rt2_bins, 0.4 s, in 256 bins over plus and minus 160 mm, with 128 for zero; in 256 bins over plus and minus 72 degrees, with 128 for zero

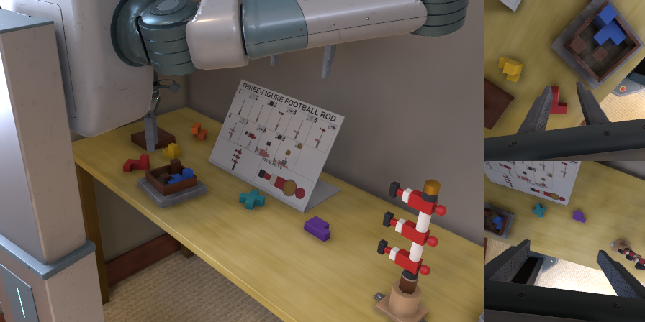R 444 -275 467, 0 0 -100, 0 -100 0, 128. L 421 221 112, 0 -1 -100, -80 -60 0, 46. Base. Camera -528 -828 813, 71 52 -48, 60 -80 3

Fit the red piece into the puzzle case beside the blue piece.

0 128 128 128 128 128 128 0 129 155 110 129 128 117 163 128 128 128
